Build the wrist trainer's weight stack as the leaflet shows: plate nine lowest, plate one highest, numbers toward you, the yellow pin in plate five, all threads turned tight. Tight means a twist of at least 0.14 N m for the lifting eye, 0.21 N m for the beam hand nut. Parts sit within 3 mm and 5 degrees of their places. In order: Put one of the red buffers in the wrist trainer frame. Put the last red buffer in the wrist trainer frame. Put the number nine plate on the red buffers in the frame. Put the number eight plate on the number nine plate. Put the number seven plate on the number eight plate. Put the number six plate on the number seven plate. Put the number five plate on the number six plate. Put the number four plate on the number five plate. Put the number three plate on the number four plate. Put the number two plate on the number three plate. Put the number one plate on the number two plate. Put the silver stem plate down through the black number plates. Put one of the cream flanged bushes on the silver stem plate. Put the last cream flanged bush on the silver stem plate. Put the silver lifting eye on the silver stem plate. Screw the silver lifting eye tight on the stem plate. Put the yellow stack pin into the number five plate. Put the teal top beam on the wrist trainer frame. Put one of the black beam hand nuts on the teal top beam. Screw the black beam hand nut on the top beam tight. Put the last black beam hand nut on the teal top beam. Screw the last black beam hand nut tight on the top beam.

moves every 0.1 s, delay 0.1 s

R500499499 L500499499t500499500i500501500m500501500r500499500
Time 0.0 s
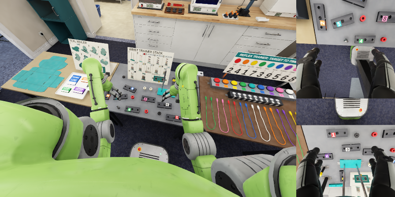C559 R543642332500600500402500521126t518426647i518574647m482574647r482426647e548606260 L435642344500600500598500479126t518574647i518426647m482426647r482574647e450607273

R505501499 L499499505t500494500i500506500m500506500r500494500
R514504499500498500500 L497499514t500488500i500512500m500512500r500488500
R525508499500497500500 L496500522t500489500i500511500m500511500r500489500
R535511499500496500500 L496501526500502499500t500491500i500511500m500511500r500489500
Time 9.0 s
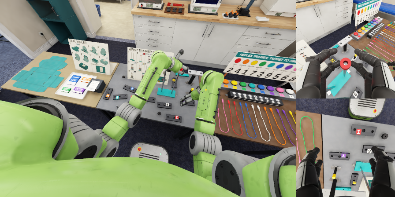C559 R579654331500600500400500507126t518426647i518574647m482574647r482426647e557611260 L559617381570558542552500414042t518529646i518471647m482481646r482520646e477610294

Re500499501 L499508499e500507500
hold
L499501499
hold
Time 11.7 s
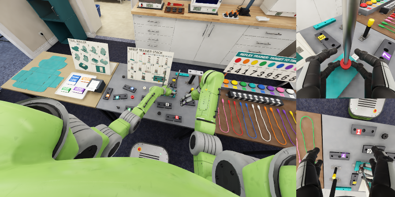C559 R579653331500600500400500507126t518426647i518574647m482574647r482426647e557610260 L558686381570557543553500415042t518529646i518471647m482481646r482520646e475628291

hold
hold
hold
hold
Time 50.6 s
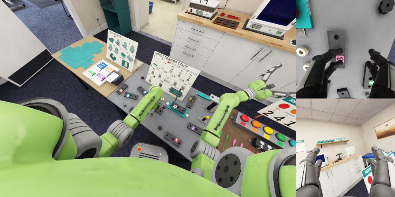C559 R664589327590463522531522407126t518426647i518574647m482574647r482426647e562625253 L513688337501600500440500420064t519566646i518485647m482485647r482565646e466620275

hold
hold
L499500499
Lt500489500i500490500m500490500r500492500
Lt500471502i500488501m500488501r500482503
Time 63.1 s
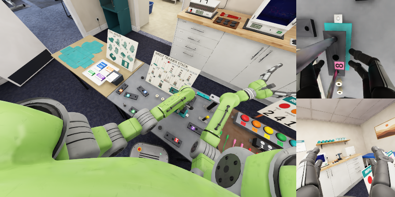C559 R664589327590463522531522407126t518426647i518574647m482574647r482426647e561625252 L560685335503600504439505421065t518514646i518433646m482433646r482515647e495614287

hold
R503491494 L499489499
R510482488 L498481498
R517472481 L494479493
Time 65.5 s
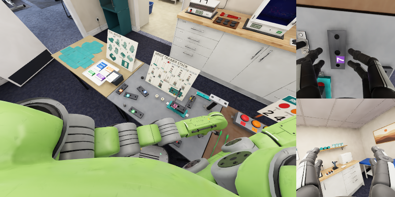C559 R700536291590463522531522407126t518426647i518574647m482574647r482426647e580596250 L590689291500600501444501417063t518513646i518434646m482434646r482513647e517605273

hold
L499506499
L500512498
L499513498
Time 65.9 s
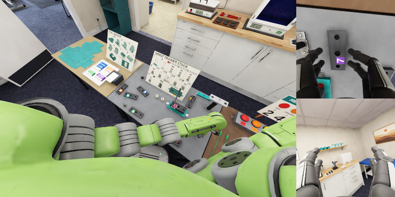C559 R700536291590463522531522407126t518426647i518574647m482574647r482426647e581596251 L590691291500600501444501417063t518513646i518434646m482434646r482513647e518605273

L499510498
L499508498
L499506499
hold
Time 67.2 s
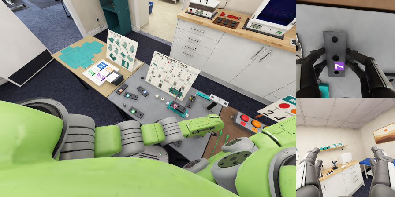C559 R700536291590463522531522407126t518426647i518574647m482574647r482426647e581596251 L591696291501600501444501417047t518506647i518443646m482443646r482507647e520604273

Lt500485492i500528500m500528500r500479488
Lt500476485i500546495m500546495r500467477
Lt500474482i500551491m500551491r500464472
Lt500474482r500464473
hold
Lt500475483r500465474
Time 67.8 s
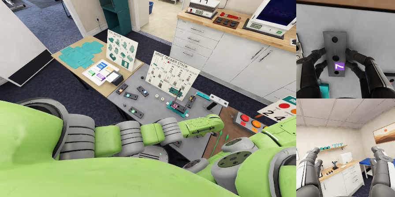C559 R700536291590463522531522407126t518426647i518574647m482574647r482426647e581596250 L591696291501600501444501417043t519505645i518445647m482445647r482505645e520604273

hold
L498498499
L498491499
L498483499
L500470500
L499460500
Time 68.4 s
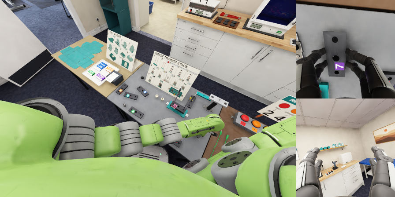C559 R700537291590463522531521407126t518426647i518574647m482574647r482426647e580596250 L590694290500600501444501417043t519505645i518446647m482446647r482505645e518605273

L496453504499501499500
L492450509
L487445516499500499500
L484440519500500499500
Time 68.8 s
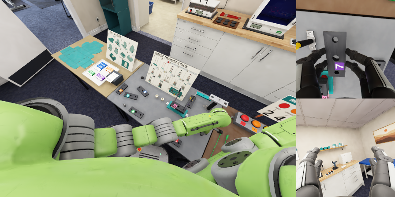C559 R700536291590463522531522407126t518426647i518574647m482574647r482426647e580596250 L589677292501600499443500418043t519505645i518446647m482446647r482505645e513603273

L482436518502501499500e488486505
L482436515505501501500
L482436514506500501500
L481436514505500501500t500475484i500549491m500549491r500465475
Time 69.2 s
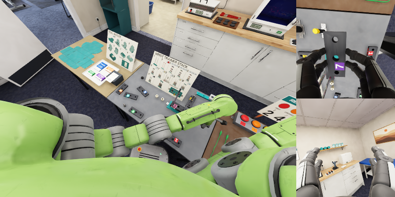C559 R700537291590463522531521407126t518426647i518574647m482574647r482426647e580596250 L582654299503600502443503418043t519505645i518446647m482446647r482505645e507599274

L480437514505501501500
L479439514505501501500
L481446515504501501500
L483453517503501502500
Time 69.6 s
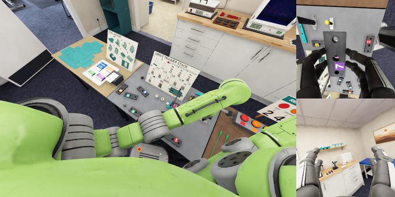C559 R700537291590463522531522407126t518426647i518574647m482574647r482426647e580596250 L575630305502600509442508419043t519505645i518446647m482446647r482505645e503588275

L486465523
L488475529500501502500
L485483538498501502500e502487522
L482486543496502500500e499490526
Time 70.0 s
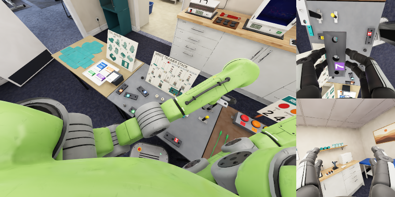C559 R700537291590463522531522407126t518426647i518574647m482574647r482426647e581596250 L569616315500599510441508420043t519505645i518446647m482446647r482505645e502579279

L479489541496501498500e496494525
L479491533497501497500r500466476
L483498521
L489503512500500498500
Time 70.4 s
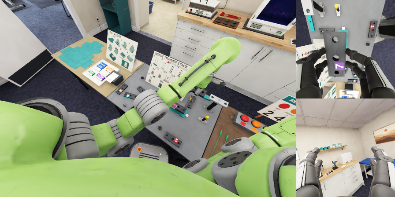C559 R700537291590463522531521407126t518426647i518574647m482574647r482426647e580596250 L562612331501600504439503421043t519505645i518446647m482446647r482505645e500576288

L494510504500500499500
L497511500
L499507499
hold
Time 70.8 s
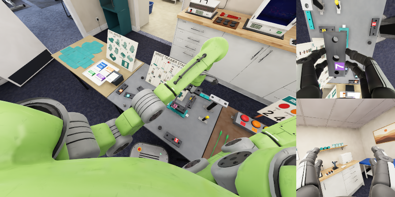C559 R700537291590463522531522407126t518426647i518574647m482574647r482426647e581596250 L560617335502600503439503421043t519505645i518446647m482446647r482505645e499580290

hold
Lt500476485m500548491r500466477
L498497498
hold
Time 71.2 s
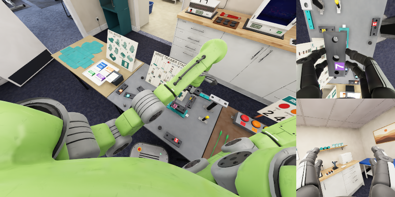C559 R700537291590463522531521407126t518426647i518574647m482574647r482426647e581596250 L560617335502600503439503421043t519505645i518446647m482446647r482505645e499580290

hold
L499497498
hold
hold
hold
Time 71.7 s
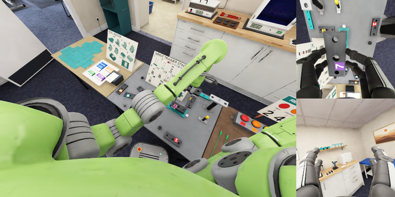C559 R700537291590463522531521407126t518426647i518574647m482574647r482426647e581596250 L560617334502600503439503421043t519505645i518446647m482446647r482505645e499580290

L498501499501500499500
L498506500
L498512500501501499500
L499514499
L498516498501500499500
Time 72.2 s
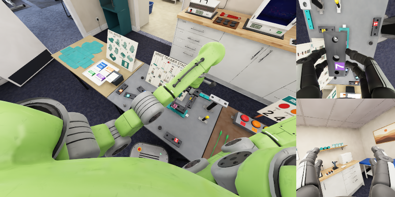C559 R700537291590463522531521407126t518426647i518574647m482574647r482426647e581596250 L560621335503600503439504421043t519505645i518446647m482446647r482505645e498584290

L499514499
L498514499
L498515499i500548491r500466477
L498523499
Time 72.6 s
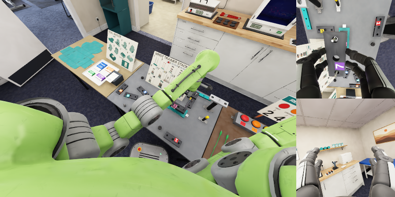C559 R700537291590463522531522407126t518426647i518574647m482574647r482426647e581596250 L560628335503600504439505421043t519505645i518446647m482446647r482505645e498588289

L498533499
L498543498
L498549499
L498553499
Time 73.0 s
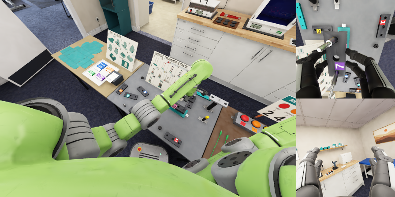C559 R700537291590463522531522407126t518426647i518574647m482574647r482426647e581596250 L560641335503600504439505421043t519505645i518446647m482446647r482505645e497596288

L498554499
L498552498
L498548499
L498539499
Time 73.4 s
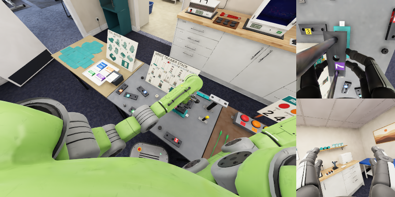C559 R700537291590463522531522407126t518426647i518574647m482574647r482426647e581596250 L560664335503600503439504421043t519505645i518446647m482446647r482505646e495607288

L498530499
L498521498t499476486i500547492m500547492
L498515499
L498510499
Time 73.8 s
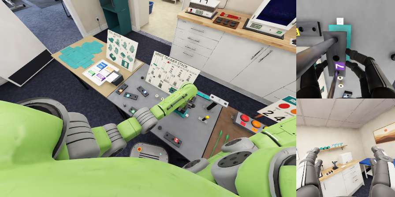C559 R700537291590463522531522407126t518426647i518574647m482574647r482426647e580596250 L560678335503600503439505421043t519505645i518446647m482446647r482505646e495612287

L498506499
L498502498
Le501506501
L498498499
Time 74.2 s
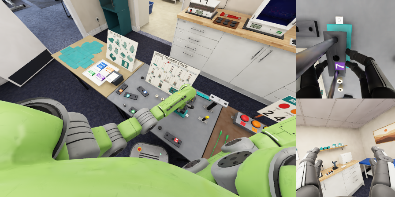C559 R700537291590463522531522407126t518426647i518574647m482574647r482426647e580596250 L560682335503600504439505421043t518505646i518446647m482446647r482505646e495613287

hold
hold
Lt500494496i500517501m500517501r500486493
Lt500514501i500491500m500491500r500510502
Lt500515500i500490499m500490499r500510501
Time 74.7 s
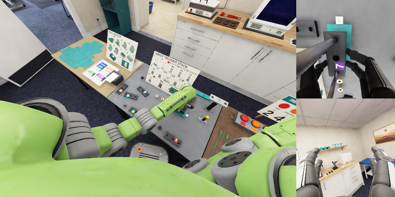C559 R700537291590463522531522407126t518426647i518574647m482574647r482426647e580596250 L560682335503600504439505421045t518506646i518445647m482445647r482506646e495614287

Lt500516501i500488498m500488498r500510501
L498502498t500502501i500491499m500491499
Lt500494501i500496500m500496500r500500501
Lt500492500i500500501m500500501r500497500
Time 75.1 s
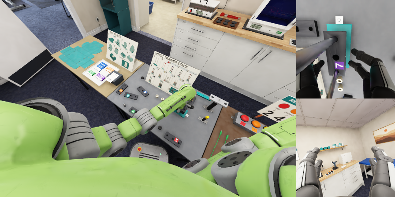C559 R700537291590463522531522407126t518426647i518574647m482574647r482426647e581596250 L560682335504600504439505421071t518520647i518433646m482433646r482516647e495614287

Li500502501m500502501
Lr500498499
hold
hold
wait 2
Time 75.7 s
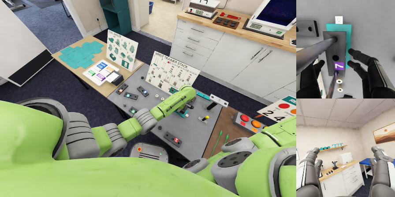C559 R700537291590463522531522407126t518426647i518574647m482574647r482426647e581596250 L560682335504600504439505421063t518513647i518434647m482434647r482513647e495614287

L499499500
hold
L499499500
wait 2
L499490499
Re504505502 L499481498e501498501
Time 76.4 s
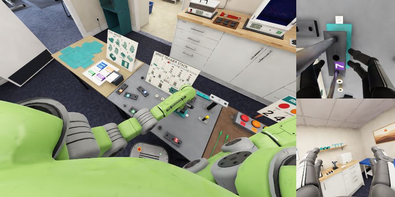C559 R700537291590463522531522407126t518426647i518574647m482574647r482426647e581596250 L560682335503600504439505421063t518513647i518434647m482434647r482513647e495614287

L495479494
L490484487
L484486479
L478488472499500501500
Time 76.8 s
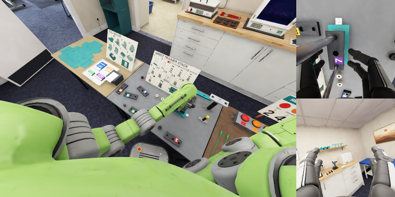C559 R700536291590463522531522407126t518426647i518574647m482574647r482426647e581596250 L558674333504600504439506421063t518513647i518434647m482434647r482513647e492613285

L474490472499501501500
L472493477500502501500
L471498488500503501500
L469502500500504501500
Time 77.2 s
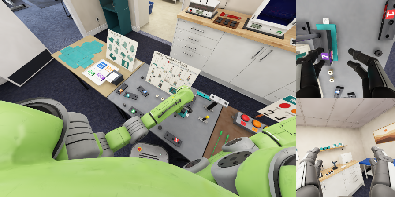C559 R700536291590463522531522407126t518426647i518574647m482574647r482426647e582597251 L549670323504600505438506422063t518513647i518434647m482434647r482513647e483616277

L464504516500504501500
L460505528499504501500
L457506540499504502500
L457506549499504502500
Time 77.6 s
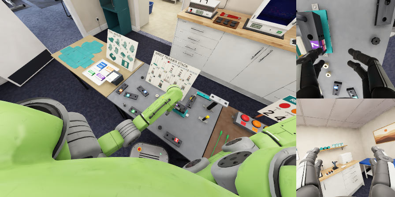C559 R700536291590463522531522407126t518426647i518574647m482574647r482426647e582597251 L535671328503600504433505426063t518513647i518434647m482434647r482513647e474619276

L458506553499504502500
L461506555499504501500
L462506556500503501500
L462506557500503501500
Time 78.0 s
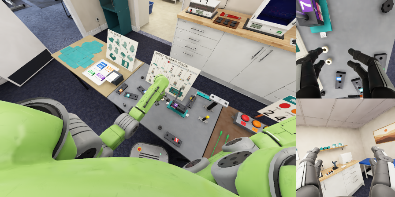C559 R700536291590463522531521407126t518426647i518574647m482574647r482426647e582597251 L518674349502600501429502430063t518513647i518434647m482434647r482513647e473618286

L463508557500504501500
L464509557500504501500
L466510554501503501500
L469510549501503501500
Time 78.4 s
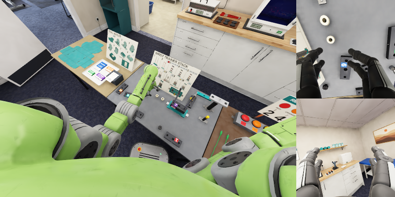C559 R700536291590463522531521407126t518426647i518574647m482574647r482426647e582596250 L502678376500600499425499434063t518513647i518434647m482434647r482513647e472613307

L475513539501503501500
L481515529
L488517517501501500500
L494516508
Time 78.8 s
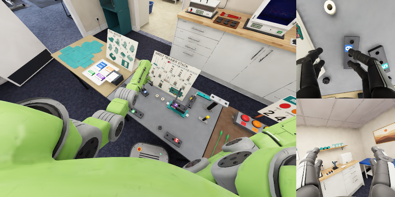C559 R700536291590463522531521407126t518426647i518574647m482574647r482426647e582596250 L493685391499600498423498436063t518513647i518434647m482434647r482513647e471606320

L498510502
hold
hold
hold
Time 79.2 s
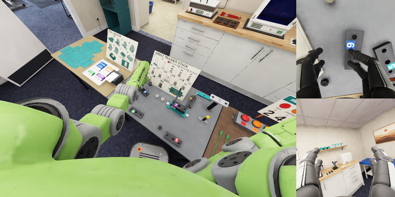C559 R700536291590463522531522407126t518426647i518574647m482574647r482426647e582596250 L492688392499600499423499436063t518513647i518434647m482434647r482513647e471606321

hold
hold
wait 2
Lt500517500i500510501m500510501r500509500
Lt500523503i500518503m500518503r500514503
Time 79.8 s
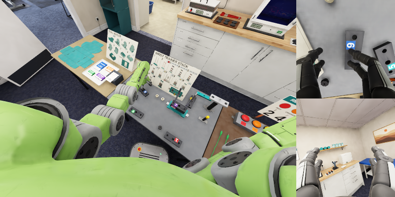C559 R700536291590463522531522407126t518426647i518574647m482574647r482426647e582596250 L492688392499600499423499436064t518514647i518434647m482434647r482513647e471606321

Lt500527503i500518503m500518503r500517504
R498498499 Lt500527499i500518501m500518501r500517502
Lt500526497i500518500m500518500r500518501
Lt500520497i500517499m500517499r500518500
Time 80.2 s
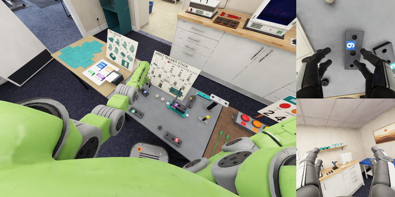C559 R700536291590463522531522407126t518426647i518574647m482574647r482426647e582596250 L492688392499600499423499436077t518549648i518457649m482457649r482533650e471606321

Li500516498m500516498r500518499
Lt500506500i500515498m500515498r500517498
Li500513498m500513498r500516497
Li500511499m500511499r500512497
